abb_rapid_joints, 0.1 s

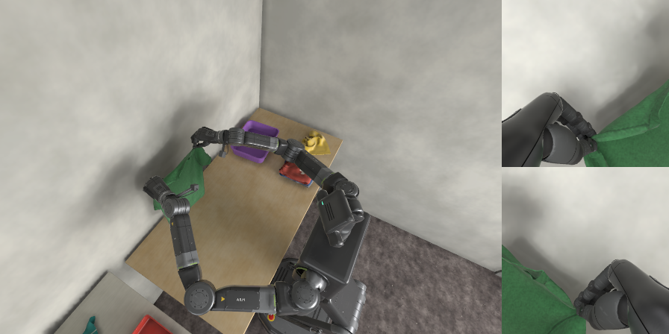R joints 83 27 -55 76 41 -53 31, 711 -123 462, 57 16 -81, 78 22 59, 0, tips 14 43 124, 22 49 125, 4 51 126, -13 47 121, -28 49 109. L joints 93 34 -73 77 47 -45 40, 711 142 461, 57 -15 -81, -78 21 -59, 0, tips 16 -38 125, 22 -52 126, 6 -51 127, -13 -47 122, -27 -49 109. Torso joints 346. Base. Camera 76 456 1383, 30 -52 -80, -87 -50 0
T_ROB_R: MoveAbsJ [83.1,27.4,-54.8,76.5,40.7,-52.5,30.7], vmax, fine, tool0;
T_ROB_R: g_MoveTo 0.0;
T_ROB_R: Set_thumb [14.0,43.3,124.1];
T_ROB_R: Set_index [21.6,49.1,125.3];
T_ROB_R: Set_middle [4.1,51.3,125.7];
T_ROB_R: Set_ring [-12.9,46.7,121.4];
T_ROB_R: Set_little [-27.8,49.4,109.5];
T_ROB_L: MoveAbsJ [93.1,33.6,-73.1,77.0,47.3,-45.0,39.9], vmax, fine, tool0;
T_ROB_L: g_MoveTo 0.0;
T_ROB_L: Set_thumb [15.9,-38.2,125.5];
T_ROB_L: Set_index [21.8,-52.2,126.2];
T_ROB_L: Set_middle [5.8,-51.4,127.3];
T_ROB_L: Set_ring [-12.6,-47.0,121.8];
T_ROB_L: Set_little [-27.1,-49.0,109.3];
Set_torso [346.3];
Set_base [0.0,0.0,0.0];

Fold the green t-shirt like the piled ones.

T_ROB_R: Set_thumb [19.4,74.6,107.8];
T_ROB_R: Set_index [18.8,30.8,116.7];
T_ROB_R: Set_middle [4.8,41.2,120.0];
T_ROB_R: Set_ring [-12.9,47.2,121.7];
T_ROB_R: Set_little [-27.7,50.3,109.4];
T_ROB_L: Set_thumb [19.4,-74.9,106.8];
T_ROB_L: Set_index [18.8,-30.7,116.1];
T_ROB_L: Set_middle [4.5,-38.9,120.1];
T_ROB_L: Set_ring [-12.6,-47.7,121.8];
T_ROB_L: Set_little [-27.5,-49.3,109.3];
Set_base [0.1,-0.1,0.0];
